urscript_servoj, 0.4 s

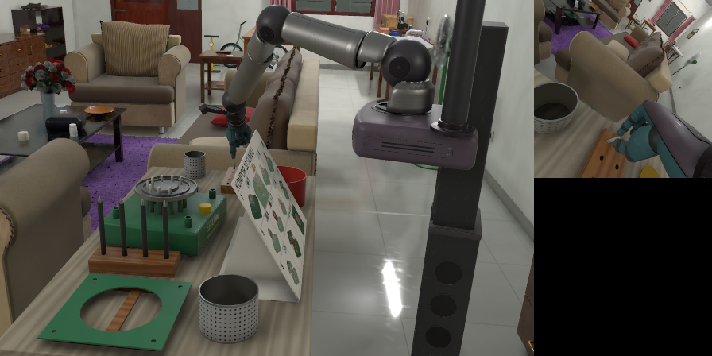R joints 11 79 -26 63 -20 23 82, 621 -341 85, 0 1 -100, 23 -97 -1, 0, tips 15 35 124, 16 55 126, 7 44 74, -10 40 66, -21 39 60. Torso joints 859. Base. Camera -37 1343 666, 29 -89 -35, -95 -31 3
servoj([0.1859, 1.3801, -0.4477, 1.1028, -0.3415, 0.3993, 1.4277])
rq_move(255)
set_thumb([0.015, 0.035, 0.124])
set_index([0.016, 0.055, 0.126])
set_middle([0.007, 0.044, 0.074])
set_ring([-0.010, 0.040, 0.066])
set_little([-0.021, 0.039, 0.060])
set_torso([0.859])
set_base([0.000, 0.000, 0.0000])

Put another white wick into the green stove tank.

servoj([0.1854, 1.3893, -0.4497, 1.0970, -0.3398, 0.3968, 1.4318])
rq_move(254)
set_thumb([0.015, 0.040, 0.123])
set_index([0.016, 0.048, 0.124])
set_middle([0.007, 0.044, 0.072])
set_ring([-0.010, 0.040, 0.064])
set_little([-0.021, 0.039, 0.058])
